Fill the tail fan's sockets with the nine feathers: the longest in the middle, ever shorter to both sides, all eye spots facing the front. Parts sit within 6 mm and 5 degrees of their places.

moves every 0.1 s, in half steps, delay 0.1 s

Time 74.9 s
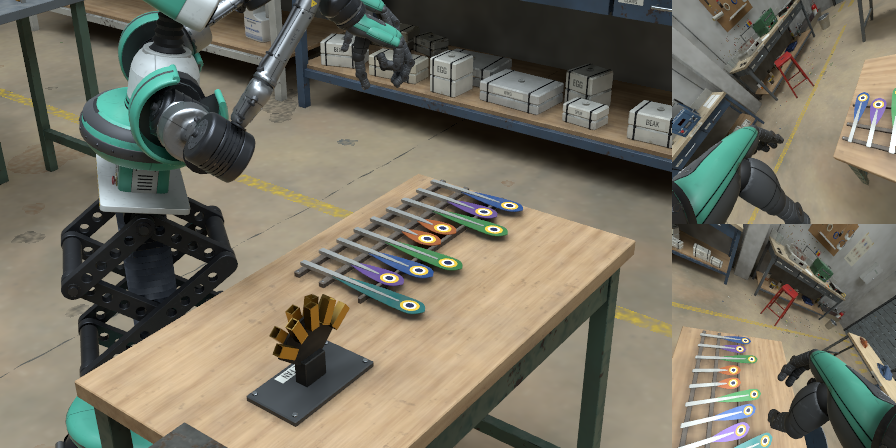C528 R514654675500600500596500527041t515519624i524575625m506575625r490540567l479539560e444667633 L509673785500600500403500474096t515512623i521394624m504394625r487393622l472396602e441655847

B495488517
B497492511
hold
hold
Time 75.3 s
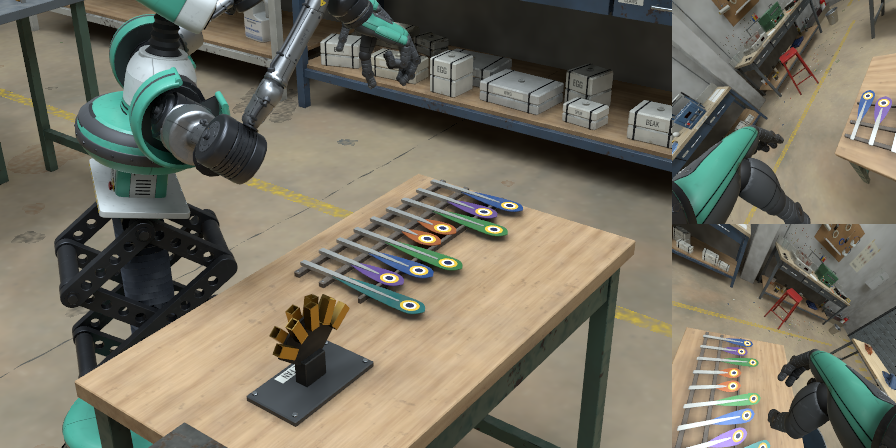C528 R515654676501600500595500530041t515519624i524575625m506575625r490540567l479539560e447667632 L507673786500600500404500470096t515512623i521394624m504394625r487393622l472396602e437655845

hold
hold
hold
hold
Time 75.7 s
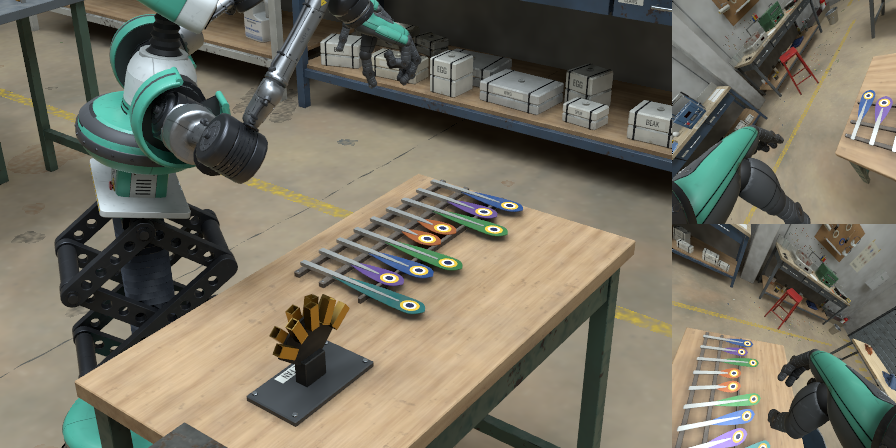C528 R515654676501600500595500530041t515519624i524575625m506575625r490540567l479539560e447667632 L507673786500600500404500471096t515512623i521394624m504394625r487393622l472396602e437655845

hold
hold
R498496501 L498496501
R496484499e507494502 L497482499e495486497
R495466497499500498500e512484505 L496466499e492470494
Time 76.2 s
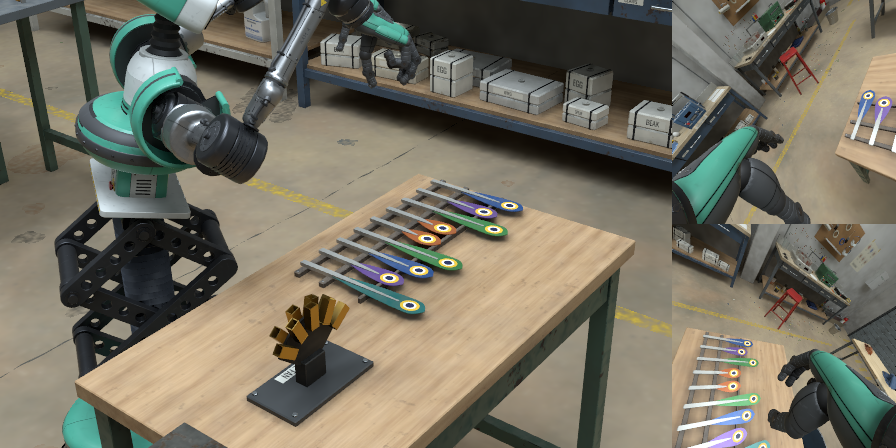C528 R515653676501600500595500530041t515519624i524575625m506575625r490540567l479539560e448666632 L507672786500600500404500471096t515512623i521394624m504394625r487393622l472396602e437654845

R496456499e515476508 L496454499501500497500e490458495
R498458501e520478510 L497460499e490458495
R503472501e525490513 L502476499500500500500e492466496
R506494500e525508513 L505496503499500503500
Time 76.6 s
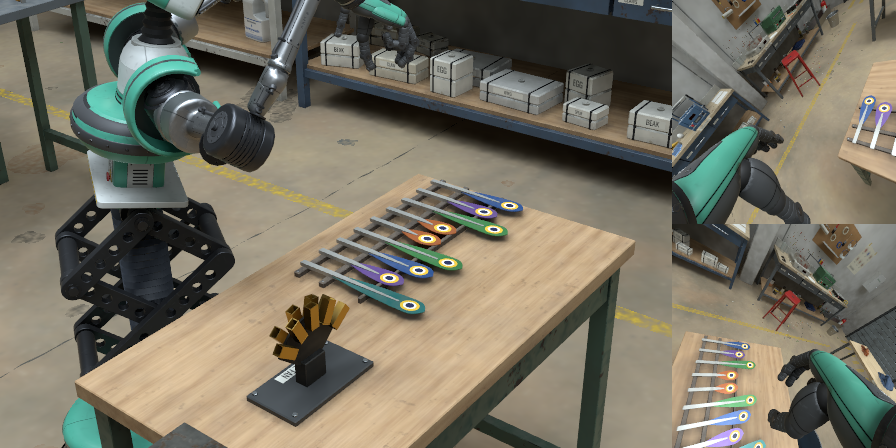C528 R515644676502600500595498530041t515519624i524575625m506575625r490540567l479539560e452662634 L507664785501600500404501471096t515512623i521394624m504394625r487393622l472396602e435646844

R506506500499500503500e518514509 Le501500502
hold
hold
hold
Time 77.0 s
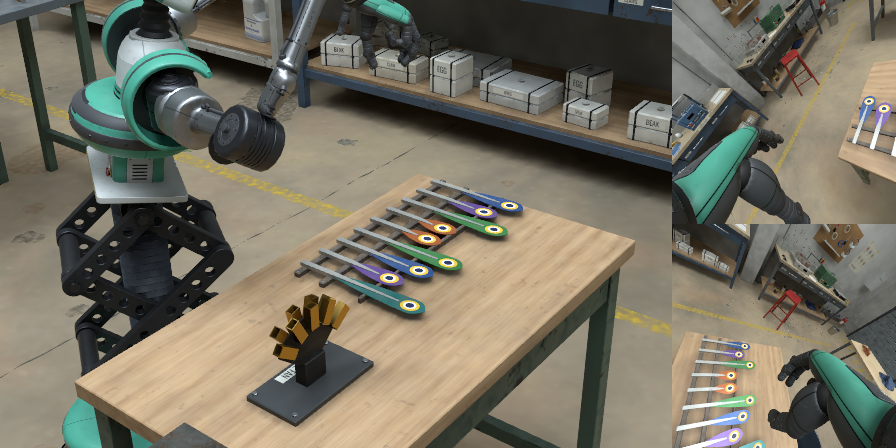C528 R516645676500600499595500530041t515519624i524575625m506575625r490540567l479539560e454664635 L508665786500600500404500471096t515512623i521394624m504394625r487393622l472396602e435646844

hold
R501500504
R505506511500496500500
R511514522498490501500e514508510
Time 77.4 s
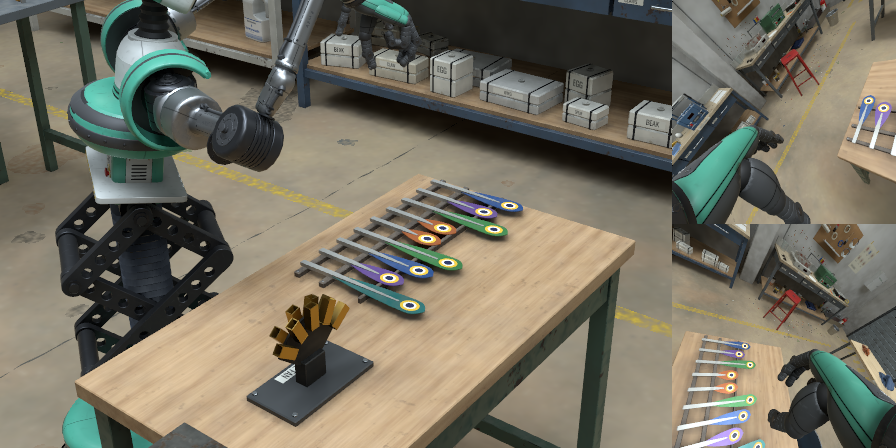C528 R516646677501600499595500531041t515519624i524575625m506575625r490540567l479539560e454664636 L508665786500600500404500471096t515512623i521394624m504394625r487393622l472396602e435646844

R516522531496486501500e521514514
R521532540494482502500e527520519
R523542547494478502500e530526522
R525552553495476504500e534534527
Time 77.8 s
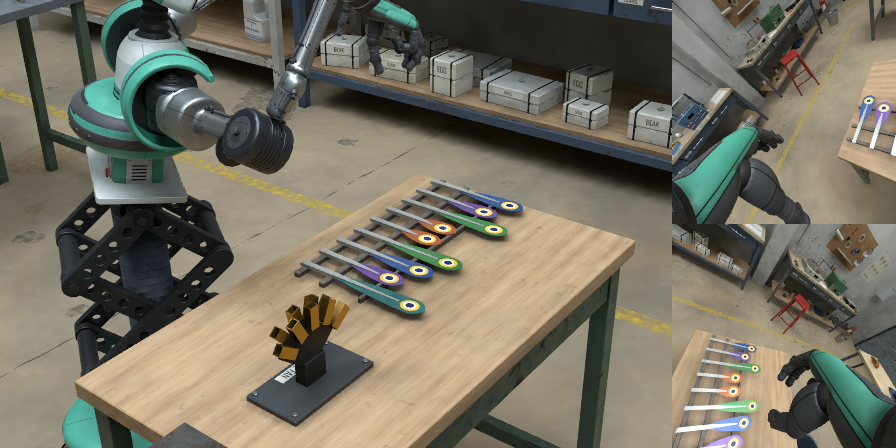C528 R520652685500600496590502543041t515519624i524575625m506575625r490540567l479539560e459668639 L507665786500600500404500471096t515512623i521394624m504394625r487393622l472396602e435646844

R524562557497474505500e535544531 L500500500
R523572560499472504500e531554532
R521582560504470505500e525564532
R518590557506472506500e519572534
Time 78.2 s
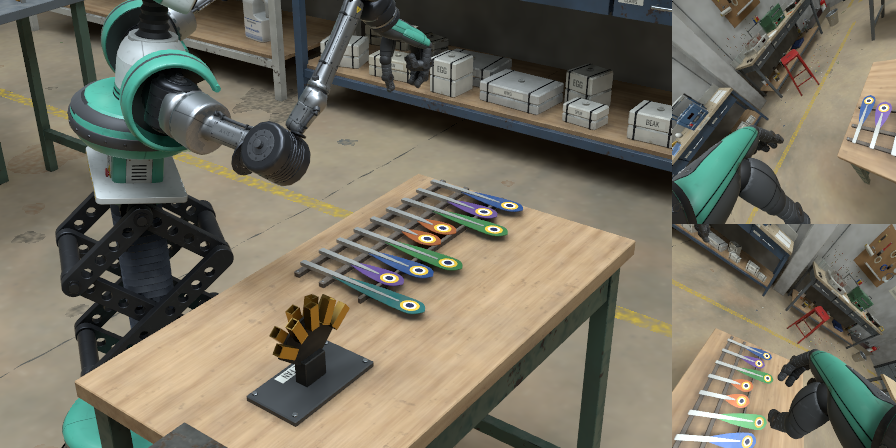C528 R525667697497600495580505560041t515519624i524575625m506575625r490540567l479539560e466679646 L508665786500600500404500471096t515512623i521394624m504394625r487393622l472396602e435646844

R512598553509474508500e511582534
R508604546511476509500e500588534
R503604537513478508500e489590533
R496606528513482508500e478590530
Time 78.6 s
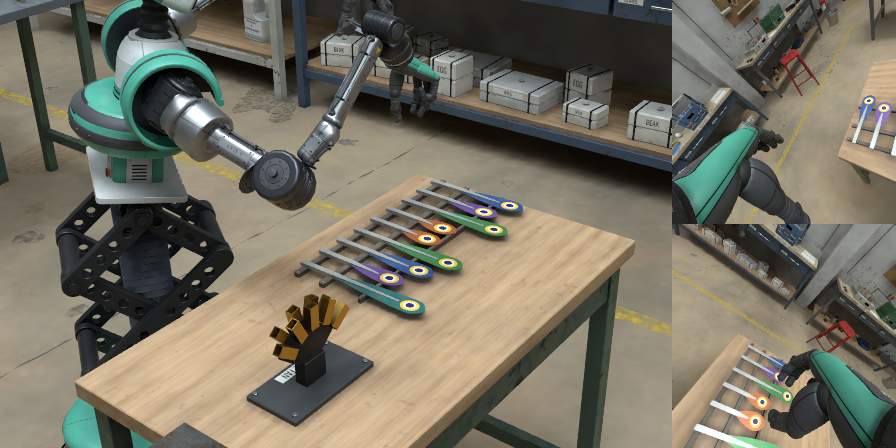C528 R527688707491600502568505573041t515519624i524575625m506575625r490540567l479539560e466697653 L508665786500600500404500471096t515512623i521394624m504394625r487393622l472396602e435646844

R490606520514488510500e469588529
R487604511514492510500e462582525
R484598503514496510500e457574522
R482592497511498509500e453566519
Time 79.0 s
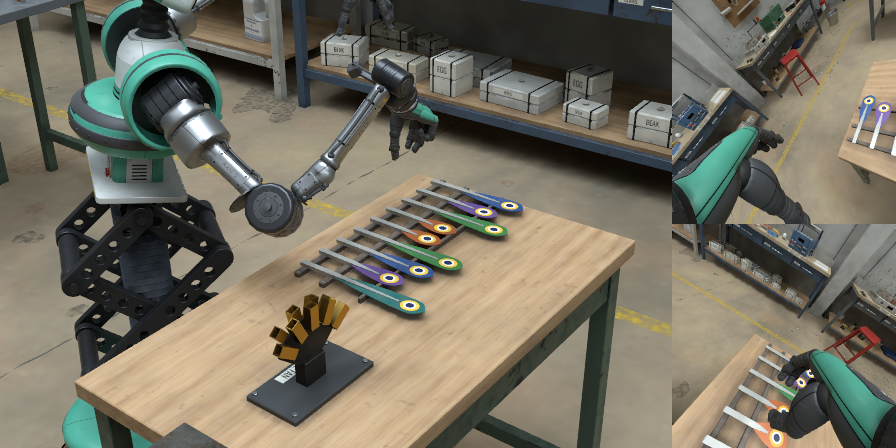C528 R524710710484598511563502578041t515519624i524575625m506575625r490540567l479539560e458714658 L508665786500600500404500471096t515512623i521394624m504394625r487393622l472396602e435646844

R481582493509500508500e452556515
R480570490509500508500e456546512
R480556490506502506500e461534510
R485544492504502505500e471524507
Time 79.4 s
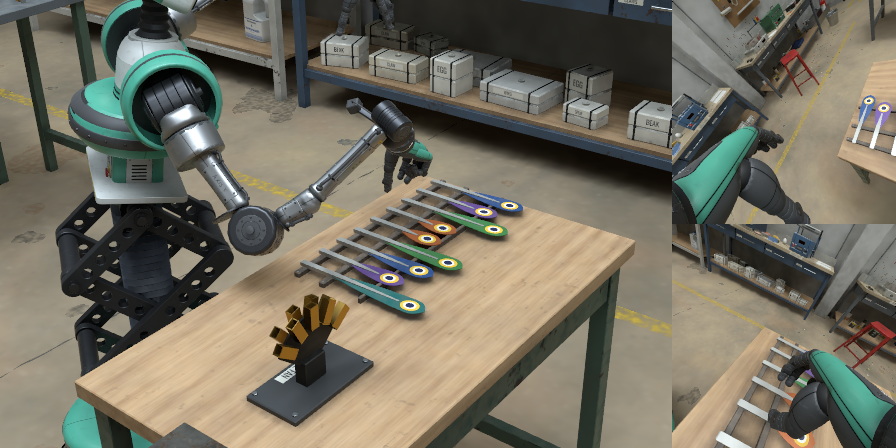C528 R520725708479596518563500578041t515519624i524575625m506575625r490540567l479539560e449724661 L508665786500600500404500471096t515512623i521394624m504394625r487393622l472396602e435646844

R490528495e480514504
R495514497501500502500
hold
hold
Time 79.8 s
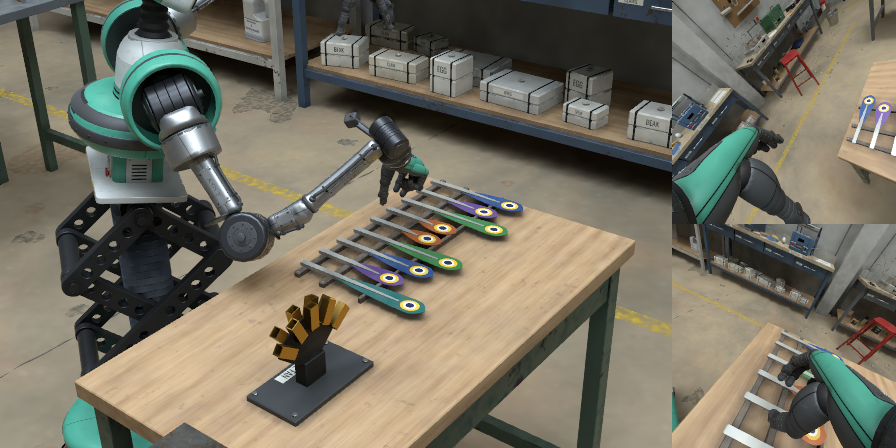C528 R518729708477596519563500577041t515519624i524575625m506575625r490540567l479539560e446726661 L508665786500600500404500471096t515512623i521394624m504394625r487393622l472396602e435646844

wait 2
R498514501500502500500t500503500i500498500m500498500
R498532501t500506500i500496500m500496500
R498542501i500496500m500496500
R498542501t500505500i500496500m500496500
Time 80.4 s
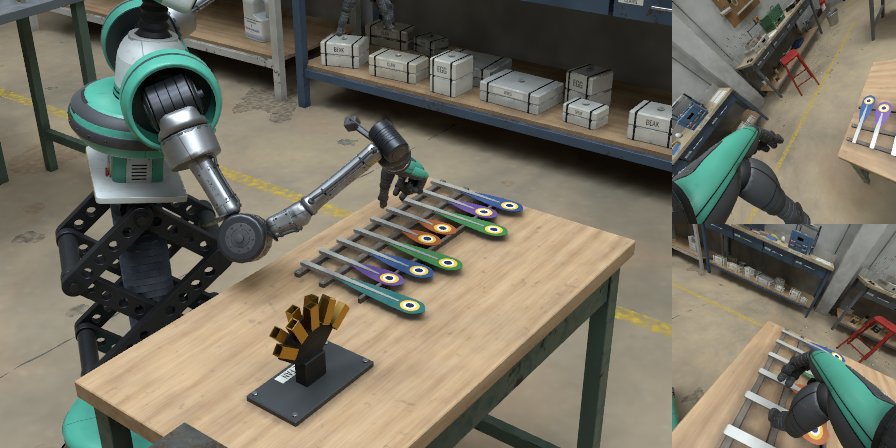C528 R518733708477596519564500577034t515523624i524572625m506572625r490540567l479539560e444727661 L508665786500600500404500471096t515512623i521394624m504394625r487393622l472396602e435646844

R498540501499502498500t500504500i500496500m500496500
R500540500t500504500i500496500m500496500
R500540500t500504500i500496500m500496500
R500538500t500504500i500496500m500496500
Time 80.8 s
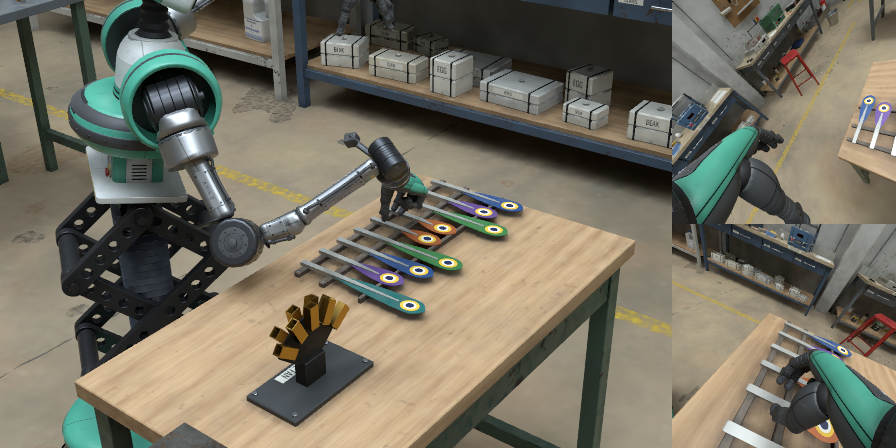C528 R518742708478596519565500576024t515528624i524567625m506567625r490540567l479539560e440730662 L508665786500600500404500471096t515512623i521394624m504394625r487393622l472396602e435646844

R498528501t500504500i500496500m500496500
R498514501t500504500i500496500m500496500
R500504500t500504500i500496500m500496500
Rt500504500i500496500m500496500
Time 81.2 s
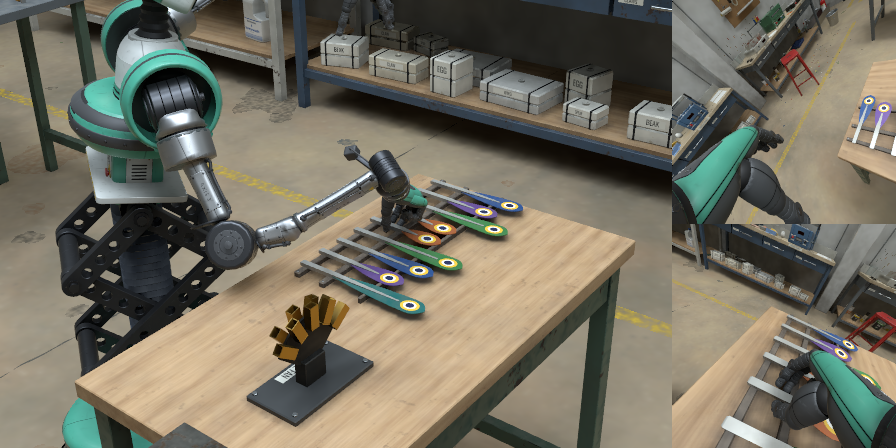C528 R518747708478596519565500576014t515533624i524562625m506562625r490540567l479539560e439730662 L508665786500600500404500471096t515512623i521394624m504394625r487393622l472396602e435646844

Rt499504500i500495500m500495500
Rt499505500i500495500m500495500
Rt500502500i500499500m500499500
Rt501510497i499497499m500497498r500500498l500500499
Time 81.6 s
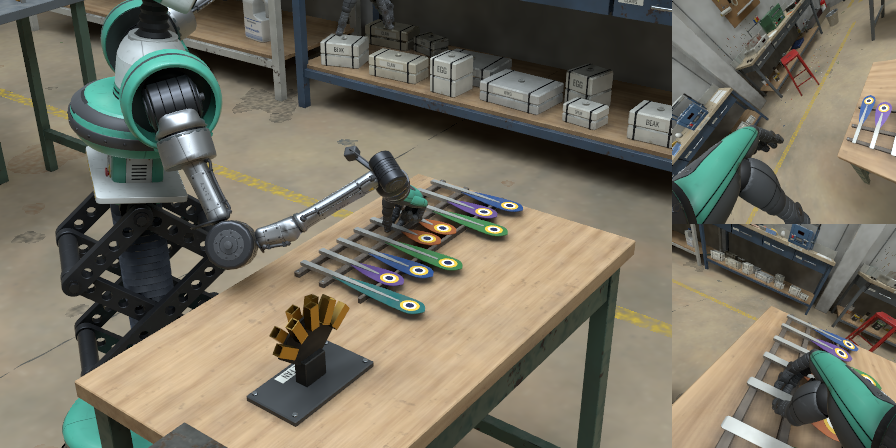C528 R518747708478596519565500576009t515534625i524558626m506559626r490540567l479539560e439730662 L508665786500600500404500471096t515512623i521394624m504394625r487393622l472396602e435646844

Rt502517493i499494497m500494496r500500497l500500497
Rt502520492i498491496m499491495
Rt501514495i499493497m499493497r500500497l501500497
Rt501512496r500500497
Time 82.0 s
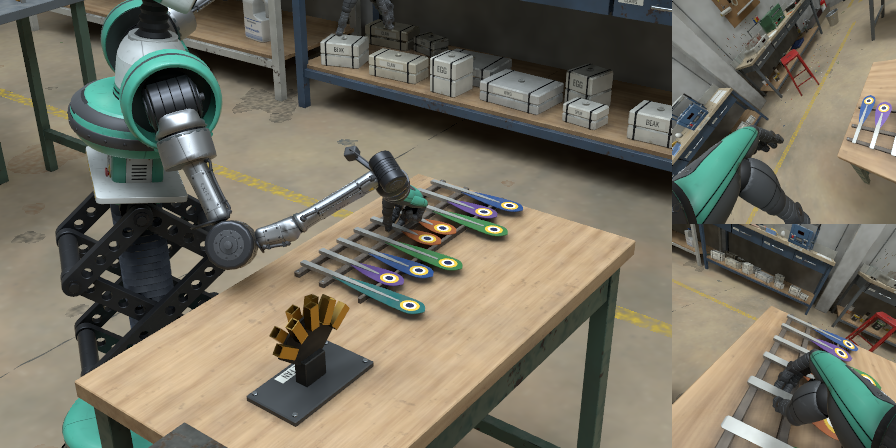C528 R518747708478596519565500576007t515537624i524559625m506559625r490540564l479539557e439730662 L508665786500600500404500471096t515512623i521394624m504394625r487393622l472396602e435646844

Rm500494497r500500497l501501498
Rr500500497l500500498
hold
Rr500500498l501498500
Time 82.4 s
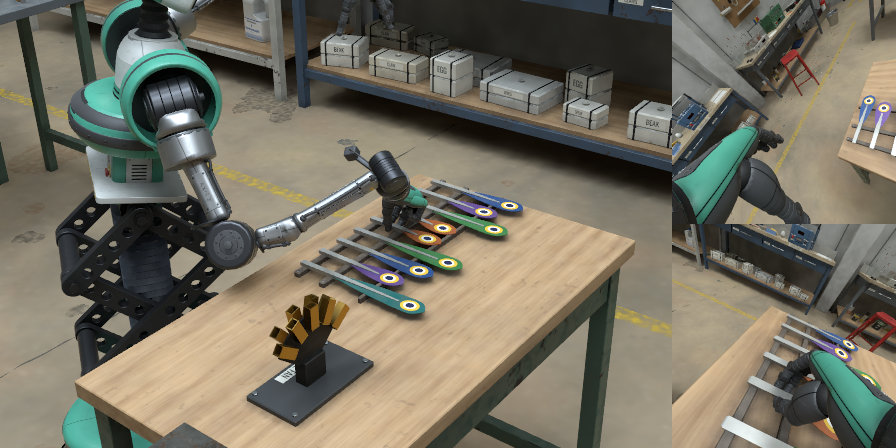C528 R518747708478596519565500576007t515537624i524559625m506559625r491540560l479539554e439730662 L508665786500600500404500471096t515512623i521394624m504394625r487393622l472396602e435646844

Rl501499500
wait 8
R499480498496504495500
R498460494490508488500
R495446483485510479500
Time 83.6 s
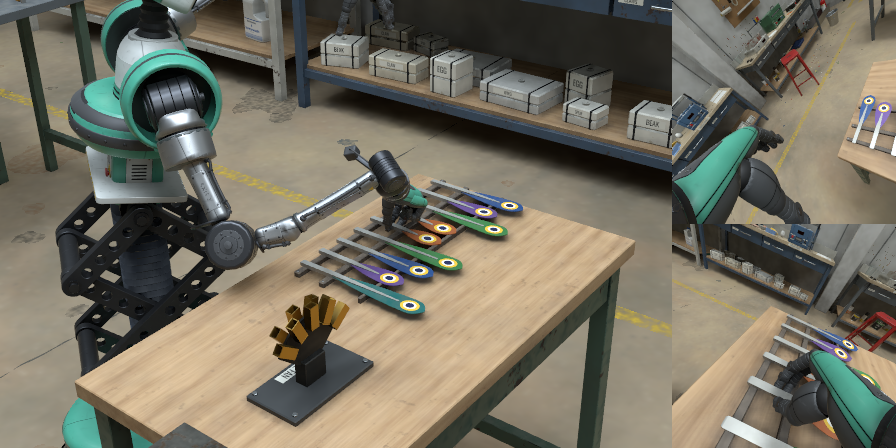C528 R518744708481597517566500575007t515537624i524559625m506559625r491540559l480538554e438730661 L508665786500600500404500471096t515512623i521394624m504394625r487393622l472396602e435646844

R492442469483510474500
R488446449486510469500e462502478
R482456435489510466500
R476466424494512466500
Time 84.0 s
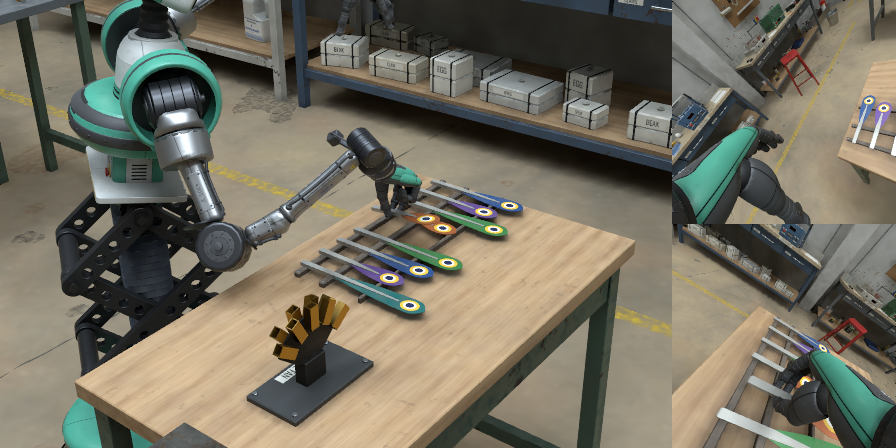C528 R517733699501600508571493570007t515537624i524559625m506559625r491540559l480538554e431730656 L508665786500600500404500471096t515512623i521394624m504394625r487393622l472396602e435646844

R473470414494512466500
R469476409496512466500
R466478406497512465500
R463480403498512467500
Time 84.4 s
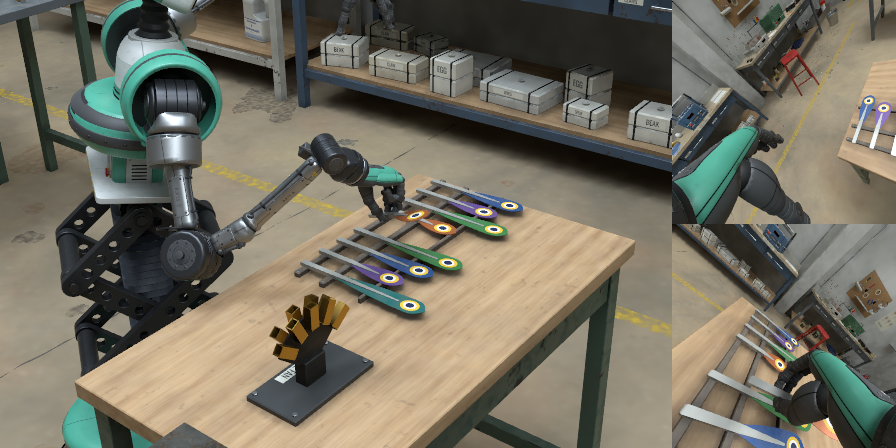C528 R512728681527596503573477564007t515537624i524559625m506559625r491540559l480538554e413733657 L508665786500600500404500471096t515512623i521394624m504394625r487393622l472396602e435646844

R463480401496514468500
R461480401496514468500e438516544
R459480402496514468500
R459480404496512468500
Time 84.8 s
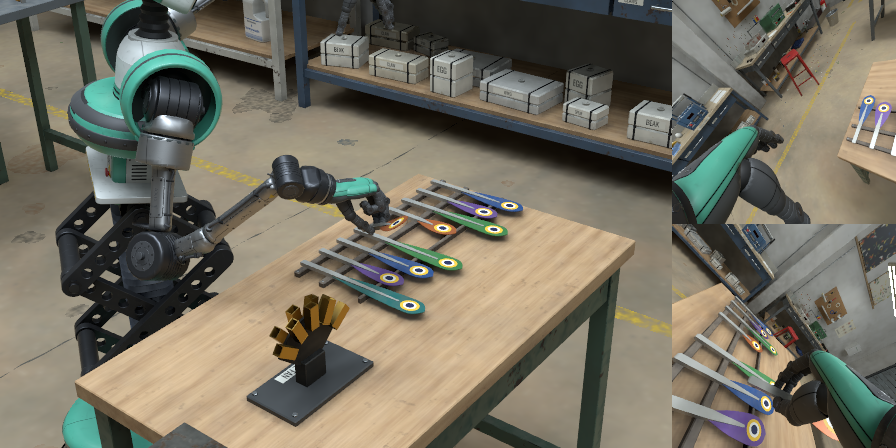C528 R505723660549587498572461557007t515537624i524559625m506559625r491540559l480538554e399736666 L508665786500600500404500471096t515512623i521394624m504394625r487393622l472396602e435646844

R459480404497512470500
R456480405497512470500
R454480406495512470500
R452478408495512470500
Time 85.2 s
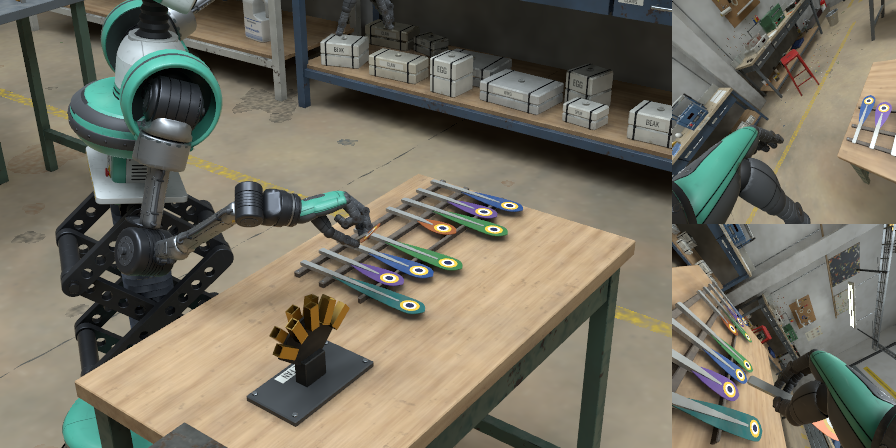C528 R497718640567574491566446552007t515537624i524559625m506559625r491540559l480538554e393738672 L508665786500600500404500471096t515512623i521394624m504394625r487393622l472396602e435646844

R452480408495512472500
R450484407496512474500
R448484407494512475500
R445484410494512475500
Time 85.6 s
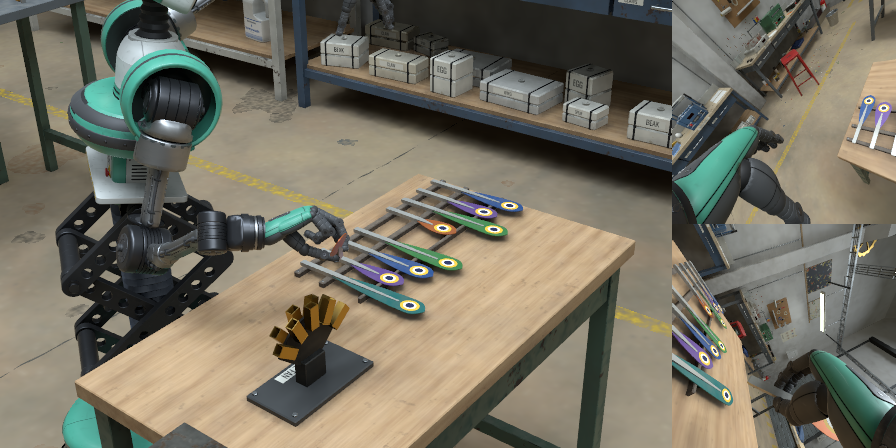C528 R487714620579559482559435549007t515537624i524559625m506559625r491540559l480538554e394738673 L508665786500600500404500471096t515512623i521394624m504394625r487393622l472396602e435646844

R443486411495512476500
R441490412495512476500
R441492412495510478500
R440494414496510480500
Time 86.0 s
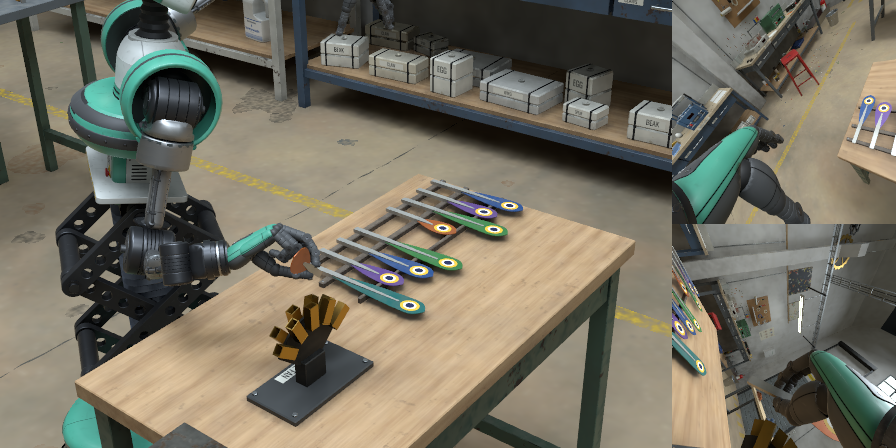C528 R475711601586543474551428547007t515537624i524559625m506559625r491540559l480538554e397738670 L508665786500600500404500471096t515512623i521394624m504394625r487393622l472396602e435646844

R438494415496508480500
R437496413496508480500
R438498410497510482500
R444500409495510485500
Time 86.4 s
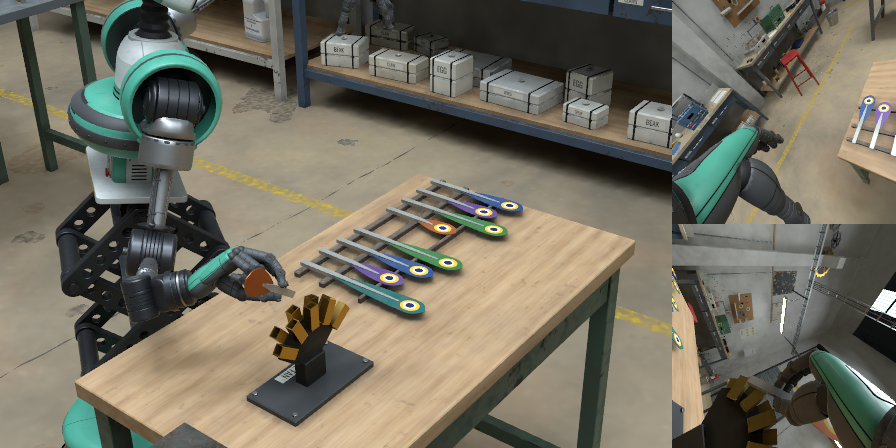C528 R462710582590530468542422546007t515537624i524559625m506559625r491540559l480538554e400734661 L508665786500600500404500471096t515512623i521394624m504394625r487393622l472396602e435646844

R450504407495508485500
R465506402495508485500
R482508403498508486500
R506508425500506492500
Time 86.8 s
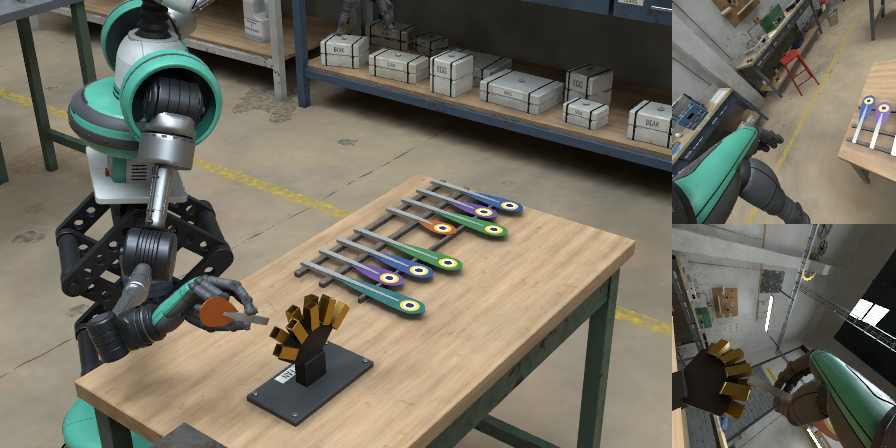C528 R453710562591518462535419546007t516537624i524559625m506559625r491540559l480538554e403724646 L507665786500600500404500471096t515512623i521394624m504394625r487393622l472396602e435646844

R523506453499504496500
R521504479
hold
hold
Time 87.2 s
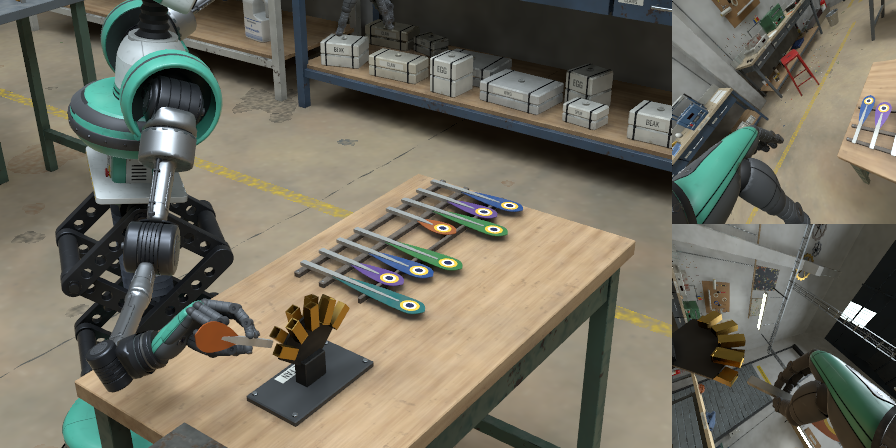C528 R456711554590514460533418546007t516537624i524559625m506559625r491540559l480538554e405718640 L508665786500600500404500471096t515512623i521394624m504394625r487393622l472396602e435646844

hold
R501504502
R504510505498502501500
R504514507496504501500
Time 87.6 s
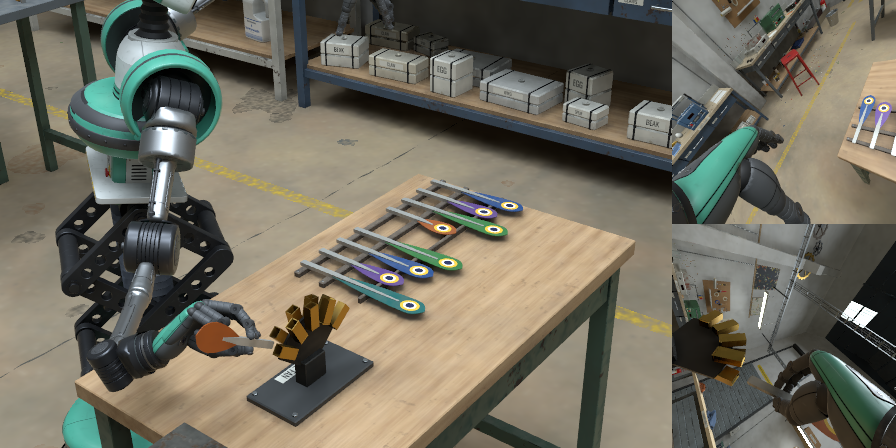C528 R456712554590515459534418546007t516537624i524559625m506559625r491540559l480538554e406719641 L507665786500600500404500471096t515512623i521394624m504394625r487393622l472396602e435646844

R504514507
R504512507
R507508508498500501500
R507510510
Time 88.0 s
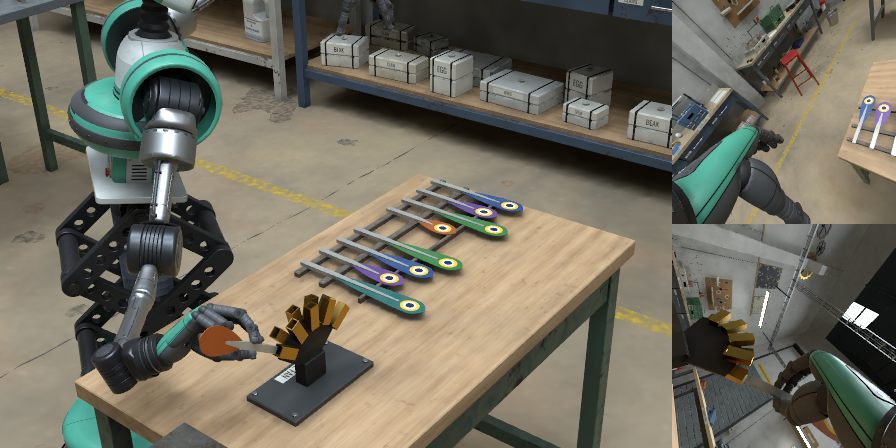C528 R457715555589514458535419547007t516537624i524559625m506559625r491540559l480538554e406721643 L508665786500600500404500471096t515512623i521394624m504394625r487393622l472396602e435646844

R511512513
R511514515
R514514517
R514516519
